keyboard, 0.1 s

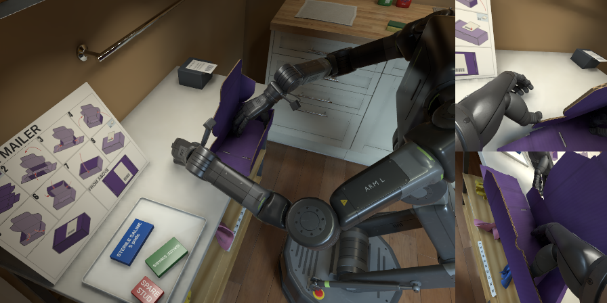R 100 704 818, -5 100 7, -94 -2 -33, 96, tips 14 -10 124, 21 102 125, 4 103 125, -13 103 122, -28 101 104. L -93 675 699, 27 67 69, 93 1 -36, 56, tips 15 -11 124, 21 -83 125, 4 -82 125, -13 -82 122, -28 -85 109. Base. Camera 1539, 1 70 71, 100 -2 0

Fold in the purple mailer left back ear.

R> x14 L> d10 f1 s4 x1
